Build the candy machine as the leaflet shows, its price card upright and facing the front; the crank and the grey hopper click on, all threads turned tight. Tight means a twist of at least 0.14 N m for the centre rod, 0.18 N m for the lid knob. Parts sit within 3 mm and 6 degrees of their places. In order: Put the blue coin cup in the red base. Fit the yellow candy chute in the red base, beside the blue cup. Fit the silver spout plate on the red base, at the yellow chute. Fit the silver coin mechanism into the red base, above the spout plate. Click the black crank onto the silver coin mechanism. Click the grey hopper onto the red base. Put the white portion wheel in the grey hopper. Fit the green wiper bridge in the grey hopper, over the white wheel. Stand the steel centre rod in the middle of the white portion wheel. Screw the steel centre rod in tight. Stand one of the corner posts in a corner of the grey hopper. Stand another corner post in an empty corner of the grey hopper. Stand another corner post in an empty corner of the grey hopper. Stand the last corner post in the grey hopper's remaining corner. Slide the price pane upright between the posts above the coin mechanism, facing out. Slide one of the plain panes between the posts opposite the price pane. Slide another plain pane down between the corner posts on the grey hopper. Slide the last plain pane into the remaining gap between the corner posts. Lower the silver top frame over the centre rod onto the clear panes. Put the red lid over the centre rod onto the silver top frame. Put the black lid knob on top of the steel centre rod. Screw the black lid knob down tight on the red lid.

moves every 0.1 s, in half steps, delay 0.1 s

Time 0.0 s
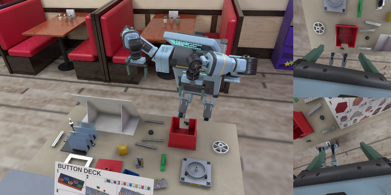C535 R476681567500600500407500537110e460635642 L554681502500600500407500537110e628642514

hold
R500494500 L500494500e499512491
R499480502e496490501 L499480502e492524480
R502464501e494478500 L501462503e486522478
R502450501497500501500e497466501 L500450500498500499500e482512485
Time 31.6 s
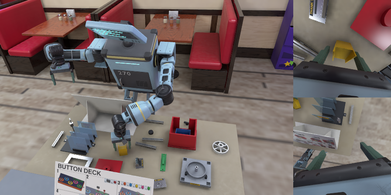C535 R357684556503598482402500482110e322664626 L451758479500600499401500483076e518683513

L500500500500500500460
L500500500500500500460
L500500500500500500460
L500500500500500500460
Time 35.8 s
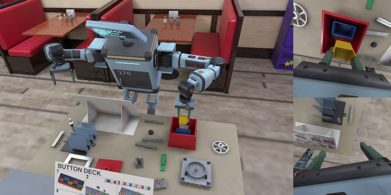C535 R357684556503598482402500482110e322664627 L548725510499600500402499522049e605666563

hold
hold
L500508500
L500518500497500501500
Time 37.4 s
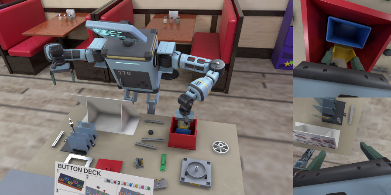C535 R357684556503598482402500482110e322664626 L548749510499600498402500522049e603669560

hold
L500502500
L500506500
L501508498
L501510498
L500514500
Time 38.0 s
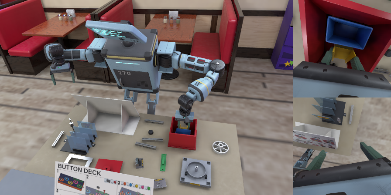C535 R357684556503598482402500482110e322664626 L548751510499600498402500522049e603670560

L499516502
L500516500
L500514500
L500512500
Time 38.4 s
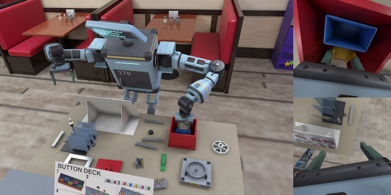C535 R357684556503598482402500482110e322664626 L548754510499600498402500522049e603670559

L500508500
L500504500
hold
hold
L500504500500500500515
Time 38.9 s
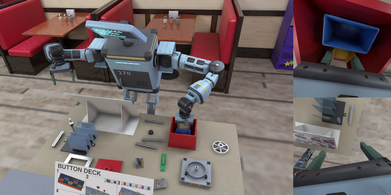C535 R357684556503598482402500482110e322664626 L548755510500600498402500522049e602671558

hold
hold
hold
L500492500
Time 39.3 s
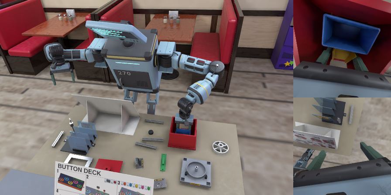C535 R357684556503598483402500482110e322664626 L548756510500600498402500522064e602671558

L500478500
L500458500
L500436500
L501422503
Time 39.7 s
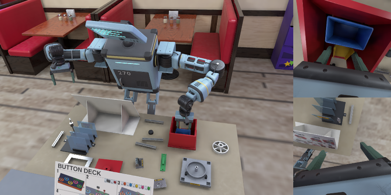C535 R357684556503598482402500482110e322664626 L548749510500600498402500522064e603670559

L501418503
L500428500
L500448500
L500472500
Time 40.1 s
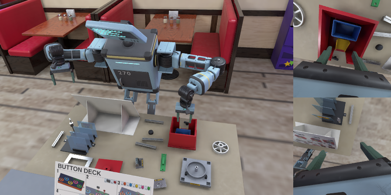C535 R357684556503598482402500482110e322664626 L549733511500600498402500522064e605667563

hold
L500498500
hold
hold
L488500492501504503500
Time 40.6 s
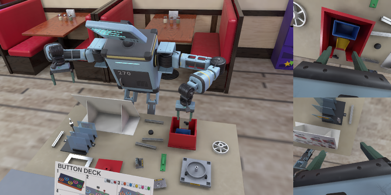C535 R357684556503598482402500482110e322664626 L549731511500600498402500522064e605666564

L475500481500510506500
L457502466499520508500
L440502452497528509500
L423500440495536513500
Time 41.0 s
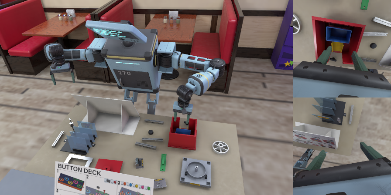C535 R357684556503598482402500482110e322664626 L542731505495600498405496532064e603667559

L413500432495540515500
L410500429492542516500
L410498429492542516500e447504431
L407498430490542516500
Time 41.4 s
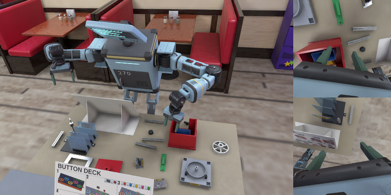C535 R357684556503598483402500482110e322664626 L523731491483599498420488559064e593670543

L408500429488540517503
L409508431488540517500
L413514432486540516500
L420530437484540516500
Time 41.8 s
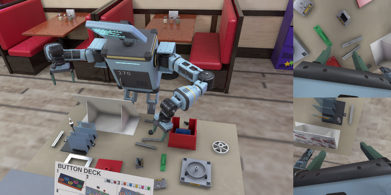C535 R357684556503598482402500482110e322664626 L503731476470595498444485581067e579672529

L426548443484540516500
L435568450482540517500
L441578455480538516500e441546480
L450576460480534514500
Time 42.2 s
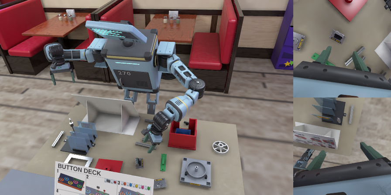C535 R357684556503598482402500482110e322664626 L488743464458591497472490596067e565680521

L457564466483528511500
L470550477489520509500
L482532485492512506500
L494514492
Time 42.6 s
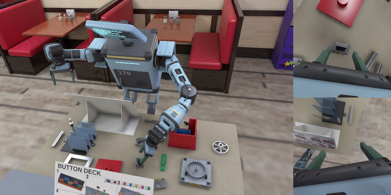C535 R357684556503598483402500482110e322664627 L479755458451587497492499600067e553689519

L499506497
hold
hold
L496504501
L491510501
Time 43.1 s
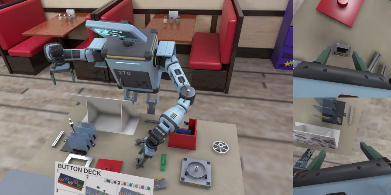C535 R357684556503598482402500482110e322664627 L478756457450587496493500600067e552691519

L487518502
L483522501
L483524501
L485524499
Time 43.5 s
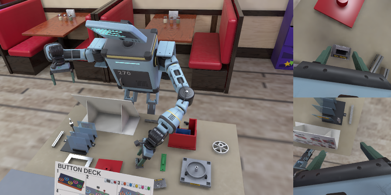C535 R357684556503598482402500482110e322664627 L476759458450587497493500600067e549692518

L490518499
L492510499
hold
L500502500
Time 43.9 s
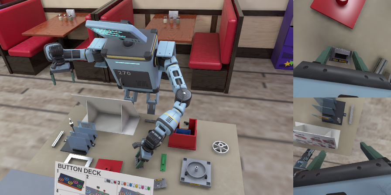C535 R357684556503598482402500482110e322664627 L473764457450587497493500600067e546695518

L500500500499500502460
L500500500499500502460
L500500500500500500460
L500500500500500500460
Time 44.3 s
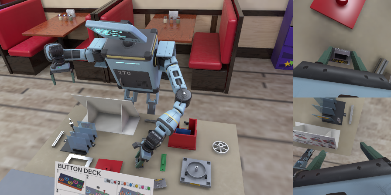C535 R357684556503598482402500482110e322664627 L473764457450586496493500600046e546695518

L500500500500500500490
L500500500500500500490
L500498500500500500490
L500494500
L501486498
L500474500
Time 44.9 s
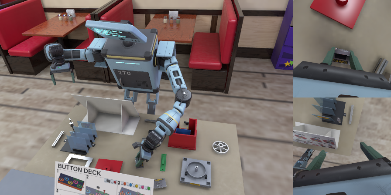C535 R357684556503598482402500482110e322664627 L473763457450586496493500600044e546695518

L500466500
L500470500e511480493
L500480500
L500490500
